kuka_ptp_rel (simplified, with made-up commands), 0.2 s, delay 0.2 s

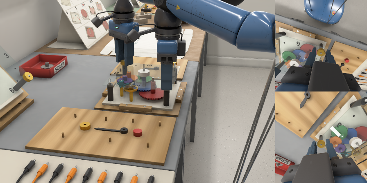R joints -14 14 85 0 -99 142, 513 -108 83, 0 0 -100, -79 61 0, 34. L joints -31 -6 109 0 -103 -142, 354 53 83, 0 0 -100, -13 99 0, 34. Torso joints 831. Base. Camera 231 913 440, 21 -89 -40, -97 -22 -1

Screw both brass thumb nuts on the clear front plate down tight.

R: PTP_REL {A1 -0.01, A2 0.00, A3 -0.04, A4 -0.02, A5 0.06, A6 -23.88}
L: PTP_REL {A1 -0.03, A2 -0.05, A3 0.20, A4 -0.05, A5 -0.14, A6 23.92}
